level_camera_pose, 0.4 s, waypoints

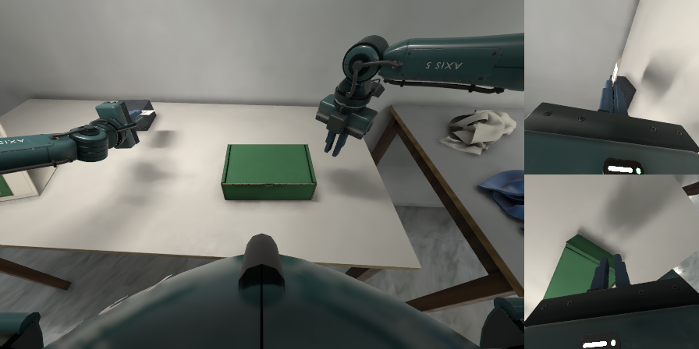R 179 336 380, -1 100 0, 73 1 -68, 12. L -374 328 528, -3 25 97, 1 97 -25, 0. Base. Head 0 49. Camera 471, 0 75 66, 100 0 0
R545584345499600500573501432012 L407582382497525597501597475000 B500500500 E500500

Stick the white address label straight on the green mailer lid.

R532584354499600501530501405006 L426582374497525597501597475000
